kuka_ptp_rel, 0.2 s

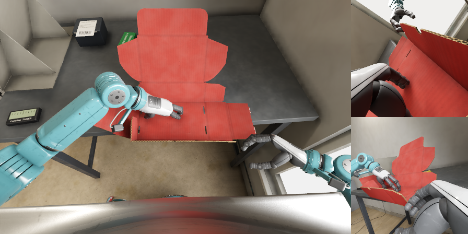R joints -26 23 22 111 106 -72 -28, 268 -230 877, -14 86 -49, 94 27 21, 37, tips 15 21 124, 21 73 125, 4 73 126. L joints 38 26 -50 107 54 -67 -41, 424 29 864, 25 -3 -97, 2 100 -3, 96, tips 13 11 123, 19 -101 126, 4 -103 126. Torso joints 328. Base. Camera 125 -2 1367, 51 -2 -86, -4 -100 0

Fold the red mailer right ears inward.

R: PTP_REL {A1 0.61, A2 3.65, A3 -0.45, A4 3.01, A5 -4.33, A6 0.19, A7 1.60}
R: GRIP(36.7)
L: PTP_REL {A1 -0.49, A2 0.74, A3 0.79, A4 0.53, A5 1.76, A6 1.13, A7 -1.32}
L: GRIP(83.6)
L: SET_thumb({thumb_x 0.0, thumb_y -5.2, thumb_z 1.2})
L: SET_index({index_x -0.3, index_y 2.3, index_z 0.8})
L: SET_middle({middle_x 0.1, middle_y 1.2, middle_z 0.0})
